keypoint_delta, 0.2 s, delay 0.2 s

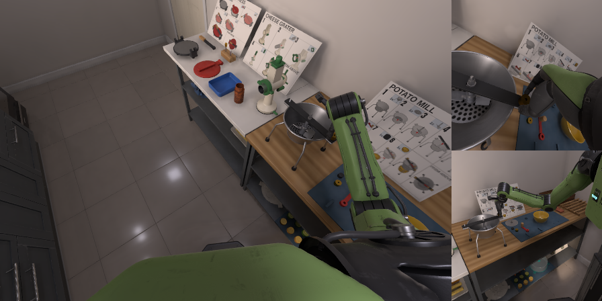R 406 559 413, 0 100 1, 93 0 36, 17, tips 15 23 124, 16 65 125, 7 44 70, -10 41 61. Base. Camera 1633, 0 85 52, 100 0 0

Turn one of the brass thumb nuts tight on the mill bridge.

R500500500510500504491500496t483508500i516493500m500500499r500500500 B500500500
